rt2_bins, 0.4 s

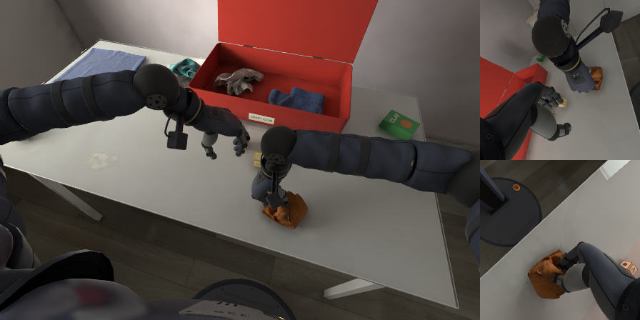R 390 -19 42, 7 -60 -80, -8 79 -60, 4, tips 17 35 125, 20 55 126, 3 52 126, -13 47 122, -27 49 109. L 427 136 161, 0 1 -100, -48 88 0, 44, tips 15 -17 124, 21 -77 125, 4 -76 125, -13 -77 121, -28 -79 109. Base. Head 15 55. Camera 120 19 599, 55 15 -82, 26 -97 0

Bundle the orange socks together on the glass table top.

0 128 129 122 125 129 130 255 128 128 128 128 128 128 128 128 128 128 128 128 128 128 128 128 128 128 128 128 128 138 128 128 128 128 128 128 128 128 128 128 128 128 128 128 128 128 128 128 128 128
